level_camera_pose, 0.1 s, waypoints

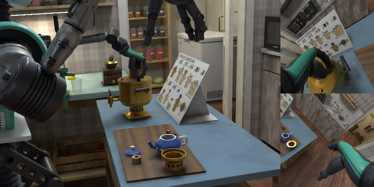R 64 79 752, 0 100 0, 91 -1 42, 96, tips 15 -12 123, 21 106 124, 4 106 125, -13 107 122, -28 104 102. L -27 329 1538, 1 100 0, -92 1 -39, 16, tips 17 -31 124, 23 -62 125, 6 -61 125, -10 -43 56, -22 -41 51. Base. Camera 546, -1 26 97, 100 5 0
R516520438500600500591499542096t500500500i500500500m500500500r500500500l500500500 L493582635501600500408501461016t500500500i500500500m500500500r500500500l500500500 B500500500

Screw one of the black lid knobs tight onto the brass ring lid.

R516520438500600500591500541096 L493583634500600500405501469001t500478492i499511497m500509496l501501501 B500499500
